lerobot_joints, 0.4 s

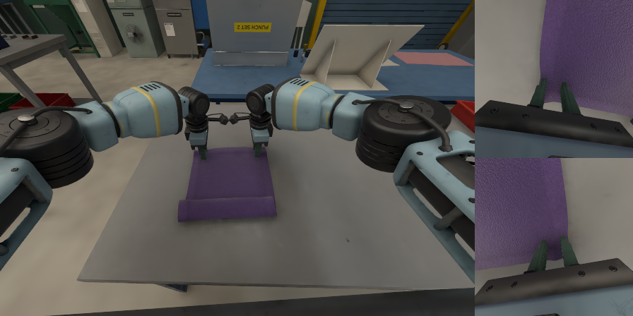R joints 119 8 -109 50 102 -76 -50, 648 -100 16, -1 -1 -100, 100 1 -1, 27. L joints 118 9 -106 52 99 -76 -48, 646 97 16, 1 0 -100, -100 1 -1, 27. Torso joints 374. Base. Head -3 48. Camera 204 -4 474, 67 -3 -74, -5 -100 0
{"right_j1.pos": 119.2, "right_j2.pos": 7.9, "right_j3.pos": -108.8, "right_j4.pos": 49.9, "right_j5.pos": 102.0, "right_j6.pos": -76.3, "right_j7.pos": -49.9, "right_grip.pos": 24, "left_j1.pos": 118.5, "left_j2.pos": 9.2, "left_j3.pos": -106.2, "left_j4.pos": 52.3, "left_j5.pos": 99.0, "left_j6.pos": -76.2, "left_j7.pos": -48.1, "left_grip.pos": 25, "t1.pos": 373.6, "forward.pos": 0.0, "left.pos": 0.0, "turn_left.pos": 0.0, "pan.pos": -3.0, "tilt.pos": 48.1}

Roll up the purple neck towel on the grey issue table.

{"right_j1.pos": 118.9, "right_j2.pos": 8.3, "right_j3.pos": -108.7, "right_j4.pos": 50.5, "right_j5.pos": 102.0, "right_j6.pos": -76.1, "right_j7.pos": -49.9, "right_grip.pos": 13, "left_j1.pos": 118.5, "left_j2.pos": 9.4, "left_j3.pos": -106.4, "left_j4.pos": 53.3, "left_j5.pos": 98.6, "left_j6.pos": -76.0, "left_j7.pos": -47.3, "left_grip.pos": 8, "t1.pos": 373.3, "forward.pos": 0.1, "left.pos": 0.0, "turn_left.pos": 0.0, "pan.pos": -3.0, "tilt.pos": 48.1}
